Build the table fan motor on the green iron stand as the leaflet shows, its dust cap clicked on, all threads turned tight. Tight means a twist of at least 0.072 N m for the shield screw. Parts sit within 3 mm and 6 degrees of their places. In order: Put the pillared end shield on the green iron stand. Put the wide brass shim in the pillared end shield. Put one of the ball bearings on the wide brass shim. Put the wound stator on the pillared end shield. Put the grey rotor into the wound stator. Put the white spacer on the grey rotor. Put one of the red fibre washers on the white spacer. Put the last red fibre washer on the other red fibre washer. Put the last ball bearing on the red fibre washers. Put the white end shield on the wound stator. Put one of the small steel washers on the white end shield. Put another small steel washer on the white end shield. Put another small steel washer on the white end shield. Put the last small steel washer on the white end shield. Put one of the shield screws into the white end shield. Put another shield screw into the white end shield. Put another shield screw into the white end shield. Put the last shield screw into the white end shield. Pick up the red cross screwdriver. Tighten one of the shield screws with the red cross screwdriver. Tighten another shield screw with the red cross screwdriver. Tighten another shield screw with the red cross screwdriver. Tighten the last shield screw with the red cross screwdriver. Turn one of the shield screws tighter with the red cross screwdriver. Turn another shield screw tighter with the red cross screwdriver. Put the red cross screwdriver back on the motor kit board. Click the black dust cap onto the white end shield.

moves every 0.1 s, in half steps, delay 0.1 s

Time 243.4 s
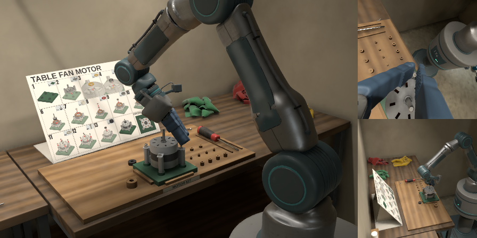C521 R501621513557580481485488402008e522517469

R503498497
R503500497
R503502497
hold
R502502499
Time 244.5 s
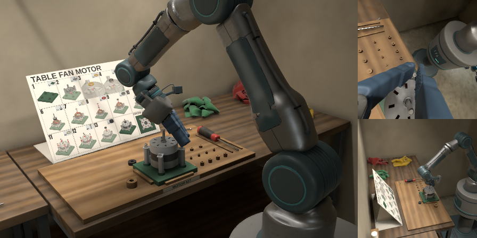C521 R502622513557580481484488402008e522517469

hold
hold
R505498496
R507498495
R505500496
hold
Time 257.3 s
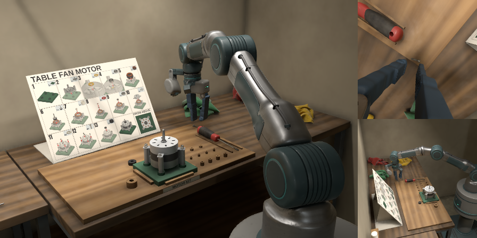C521 R511640607505600496427507568026e535559519

R499498496500568500500
R499498498498568501500
R501498497498568501500
R499498498498568501500
R497500499500568500500
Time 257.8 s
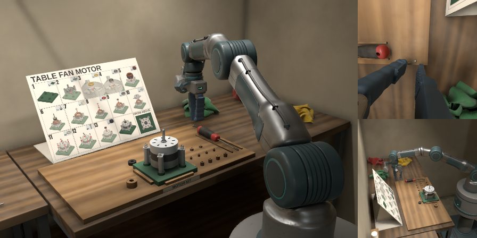C521 R512640607502600492472508596026e536562521

R499498498500568500500
R499500498500568500500
R499498498498568501500
R497500499498568501500
R500502500498568501500
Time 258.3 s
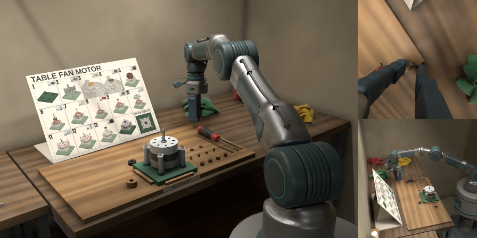C521 R511640608497600492531509595026e537563521

R499504498501568502500
R499510498501564502500
R497516499500554500500
R498522501500532500500
R499522498500512500500
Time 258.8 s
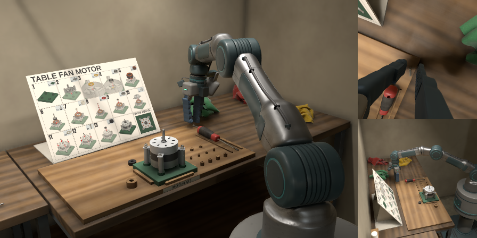C521 R511643608492600494576510564026e538561521

R501514496
R501504496
hold
hold
hold
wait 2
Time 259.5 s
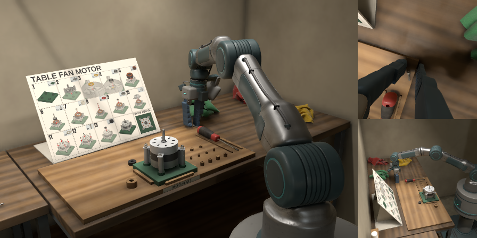C521 R511646608492599494580510559026e538561521

R499502496
R498504494
R498504494
R498500494501500502500
R499500496
hold
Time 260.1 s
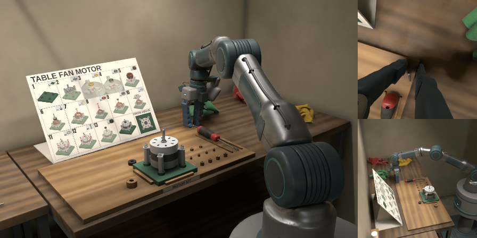C521 R511647608491599494580511559025e539561521

hold
hold
R499502498500500500496
hold
hold
hold
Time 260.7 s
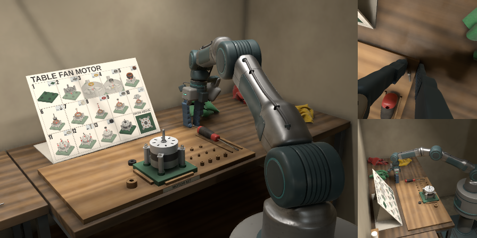C521 R510647608490599493580512559022e539562522

R501502497
R501502497501500497493
hold
hold
hold
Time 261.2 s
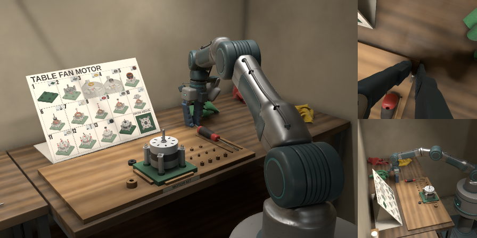C521 R510647608491599493580511559015e538562522

hold
R501500497502500499497
hold
hold
R501500497500500500500
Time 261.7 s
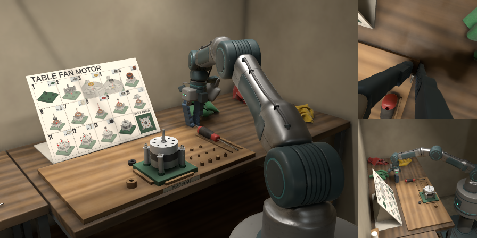C521 R511648608491599494580511559012e538562521

hold
hold
R501500497500500500495
hold
hold
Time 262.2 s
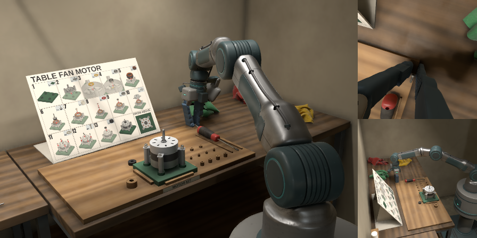C521 R511648608491599493580511559012e538562522

R501498497502500499500
R499496496502500499497
R498480494502496499500
R495462487503488501500
R492446471505468502500
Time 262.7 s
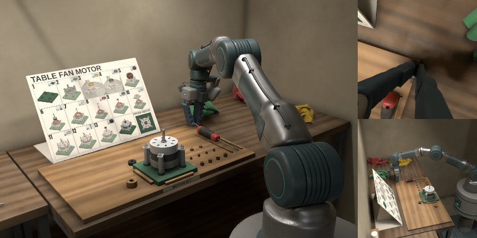C521 R511646608491599494579510561008e538561521

R481442452506450504500
R480444444506438504500
R480450444506434506500
R482456445505432507500
R480458444505432507500
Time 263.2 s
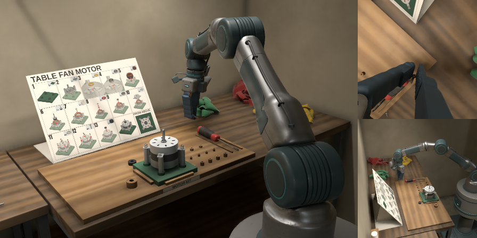C521 R506634596490599495542509590008e538545512

R480460444503434508500
R479460442501434510500
R481462441499434509500
R481464441499432509500
R479466442499432509500
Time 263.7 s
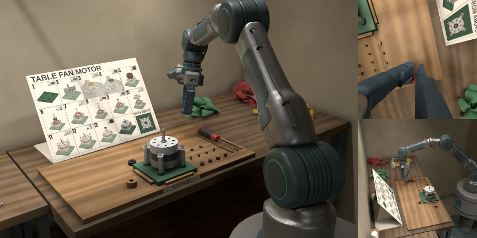C521 R502624582487599490484508598008e538534502

R481468441499434509500
R481468441496434508500
R481470441494434508500
R481470441494432508500
R483472442494434506500
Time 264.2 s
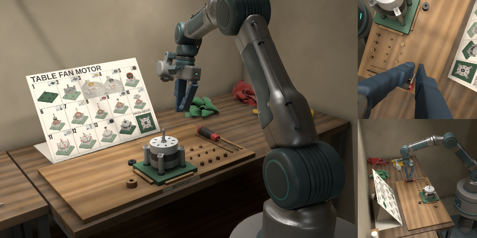C521 R497617568488597480432506573008e537528495

R483470442493434505500
R483474440491434505500
R483476440491432505500
R483476442491432503500
R483476442492434501500
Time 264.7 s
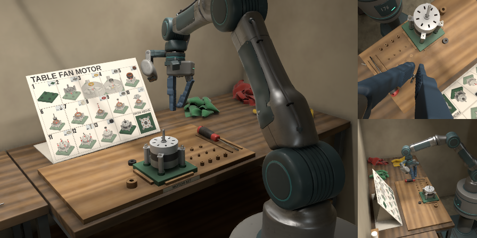C521 R492611554498595470403505522008e534525490

R486478443492434501500
R486480443490434501500
R486480443489434500500
R484482444490434497500
R484484444490434497500
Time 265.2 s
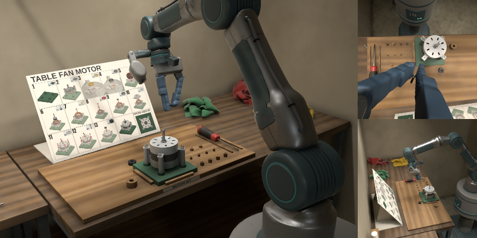C521 R489606540516593467407504464008e528522484

R487486445492434494500
R487488447492434494500
R487490447492434494500
R486492450494434494500
R486494450495434493500
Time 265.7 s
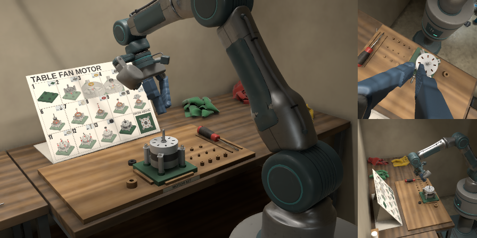C521 R485603527537590477442503418008e523519475

R484496448495434491500
R484502450495434491500
R484508450497434491500
R484512450499434492500
R482518451499434492500
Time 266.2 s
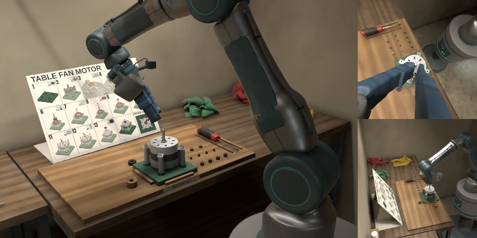C521 R480605513552585503504502400008e519514460

R483532453501434491500
R482546455501436491500
R483570457502442493500
R485590465502452495500
R492602477501468496500
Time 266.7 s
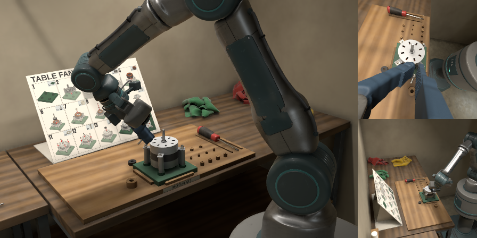C521 R476617503550582530551501414008e518513451

R497602491499484498500
R499584498
R502560499
R501530497
R504510499
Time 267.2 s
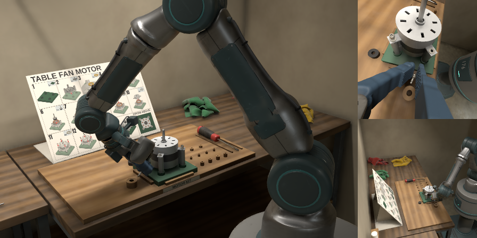C521 R475638501548580535560500420008e508519452

hold
hold
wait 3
R504498501
hold
hold
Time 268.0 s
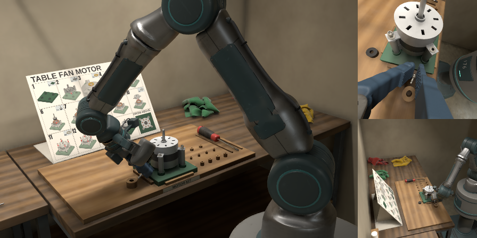C521 R475639501547581535559500420008e507519453

R503496501
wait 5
R501500496
R499502492
R494500489501498502500
R492496490
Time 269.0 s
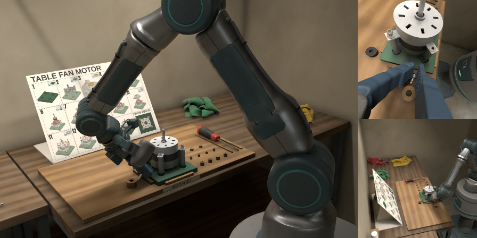C521 R475639501547581535559500420008e507519453

R493492492
R493494492
R491494493
R491494493
R494494494500500500500
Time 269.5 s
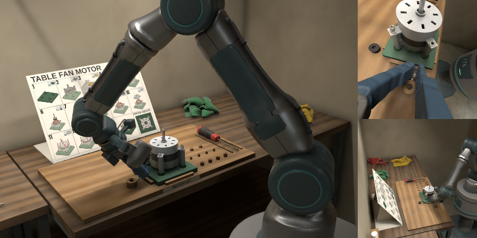C521 R472638498547581536560501420008e506519451

R495494493
R496496495
R496496495
hold
hold
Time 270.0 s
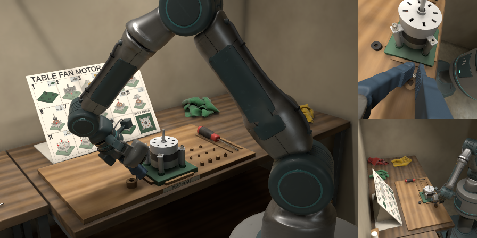C521 R470638497547581536560501420008e506520451

hold
R505492502
R508486504
R507472502
R504458501
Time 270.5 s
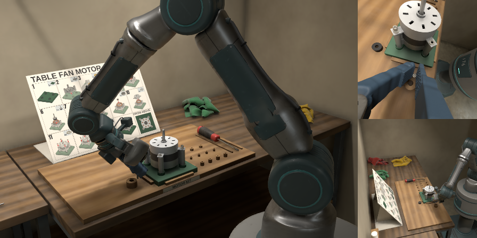C521 R471636498547581536560501420008e506519451

R505436502500498500500
R507418508500496500500
R511404519497490499500
R518400532497482499500
R526408550495472498500
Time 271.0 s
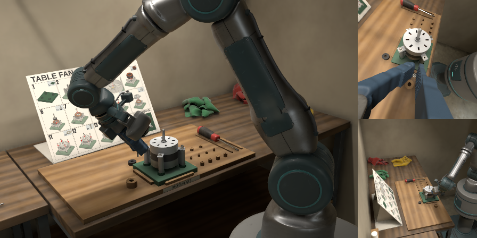C521 R472618500545581537564499423008e516513448

R534422566494464496500
R541450585494454494500
R545478595494448494500
R545506596493446492500
R545526595495446491500
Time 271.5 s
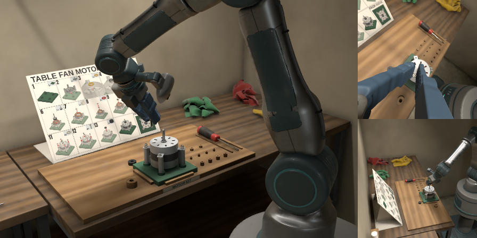C521 R481605520532583546587493452008e531507447

R539546584495452491500
R533556569497460492500
R520558544499474496500
R509550520500486500500
R504530505
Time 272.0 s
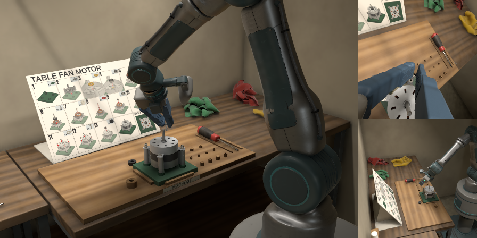C521 R489618537520583551598486484008e534508454

R502510499
R501498497502500499500
hold
hold
hold
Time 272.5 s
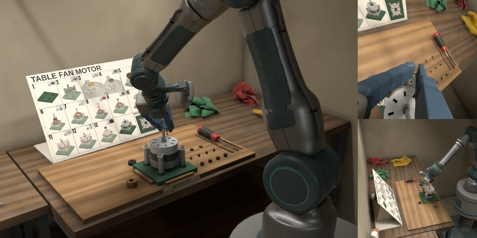C521 R489619537520583552598486484008e533508454

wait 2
R502500495
R502502489498500501500
R503502484
R503500484
R503502486
R503502486
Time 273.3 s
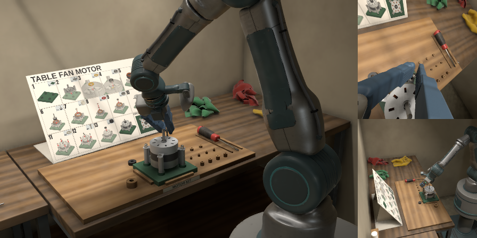C521 R489620535520583551598486485008e534507453

hold
hold
R502498499
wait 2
R501500497
R503502497
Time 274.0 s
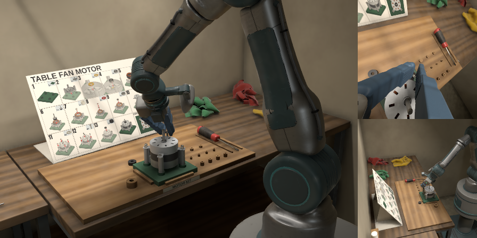C521 R489621533520583551598486484008e534507453

hold
R502500499
R502500499
R502502499
hold
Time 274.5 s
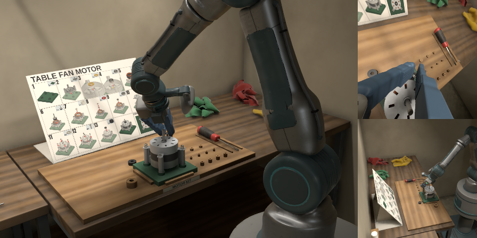C521 R489622533520583551598486485008e533507453

hold
R502502499
R502504499
hold
hold
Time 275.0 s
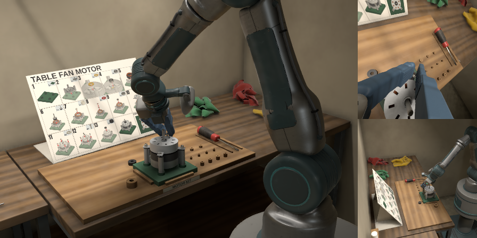C521 R489622533520583552598486485008e533508453

R502498499
R503492497
hold
R502496499
hold
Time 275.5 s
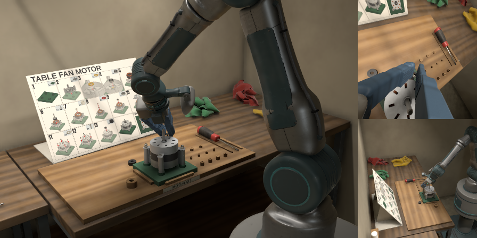C521 R489622533520583551598486485008e533507453

R503498501
R503496501
hold
R502498499
R502500499
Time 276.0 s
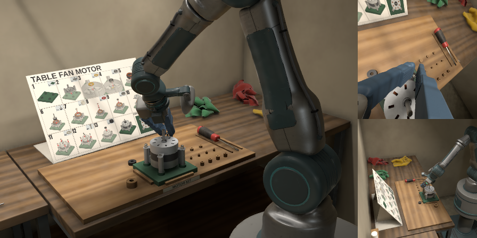C521 R489622533520583551598486484008e533508453

R502502499
hold
hold
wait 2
R502500499
R502502499
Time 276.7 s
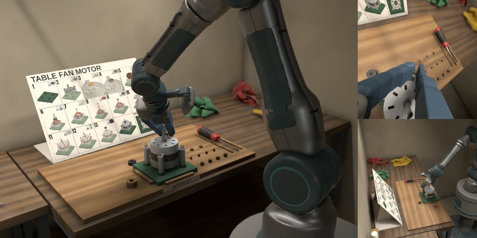C521 R489622534520583551598486484008e533508453

R501502497
R501502497
hold
R502502499
R502504499
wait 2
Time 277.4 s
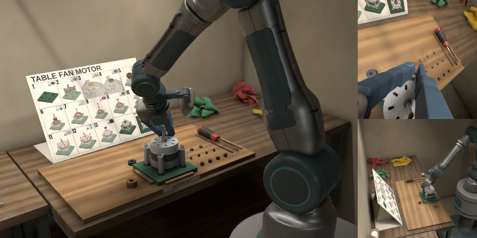C521 R489623533520583552598486484008e533508454

R502498499
R502494499
hold
R504494499
hold
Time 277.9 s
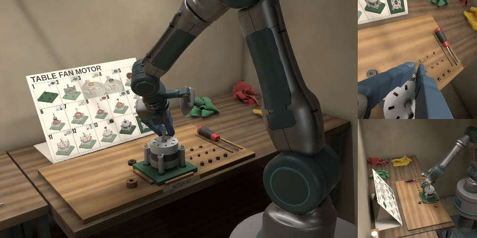C521 R489623533520583551598486485008e533508453

hold
R502500499
R502502499
hold
R502502499
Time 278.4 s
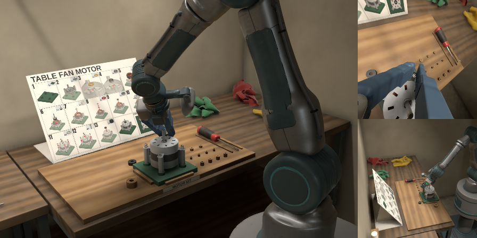C521 R489623533520583551598486484008e533508454

R502502499
R502504499
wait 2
R502498499
R502494499
hold
R499494498
hold
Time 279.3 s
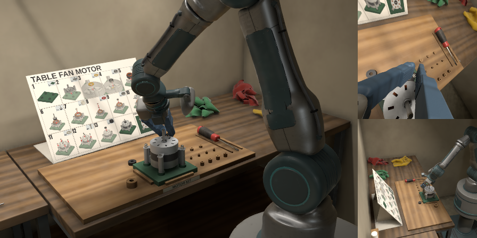C521 R489623533520583551598486485008e533508453

hold
R502500499
R502502499
R502502499
R502502499
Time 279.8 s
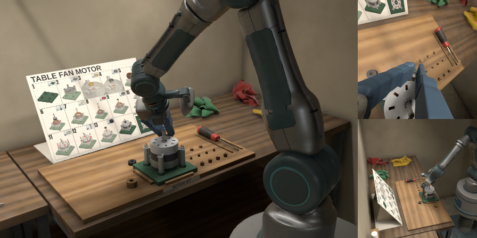C521 R489623533520583551598486484008e533508454

R502502499
R502502499
R502502499
hold
hold
hold
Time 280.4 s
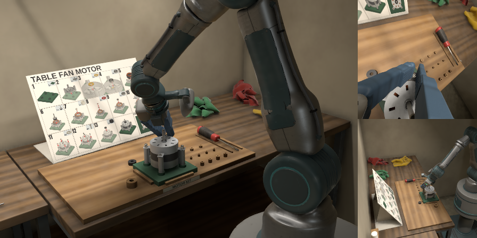C521 R489624533520583551598486484008e532508454

R504500499500500500505
hold
hold
hold
hold
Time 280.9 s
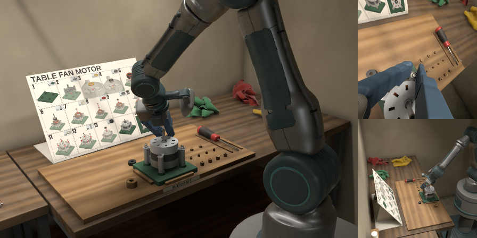C521 R489624533520583551598486484013e532508454

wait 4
R502480499
R509466501498502501513
R539468509491508505500
R573488520484512508500
R598506531478516510500
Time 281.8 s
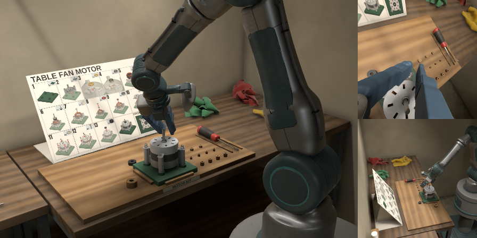C521 R491620534520585549598486483020e536507452

R607516532474520511500
R609524531475520513500
R606526530478520514500
R606528530478520514500
R604528531478520514500
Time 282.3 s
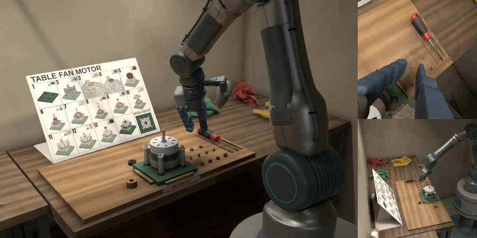C521 R517624542516595527595492470026e545506458

R604532529479520514500
R602534529480518516500
R597536529482518515500
R590538527484516514500
R568536518487514511500
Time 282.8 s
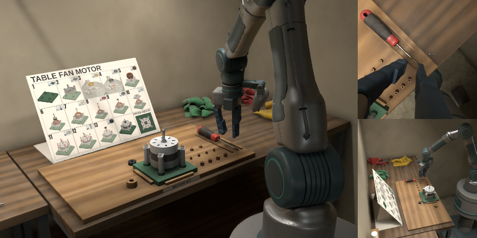C521 R545634551504600505589499453026e555511475

R546530511492510507500
R521518505
R506506500
hold
hold
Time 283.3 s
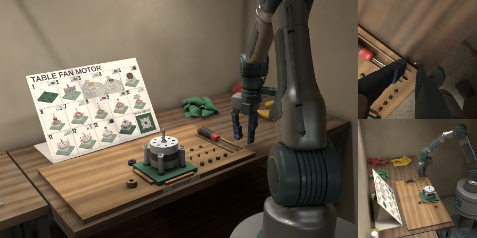C521 R554640554499600500586501448026e558514480

hold
hold
hold
R496498495
hold
hold
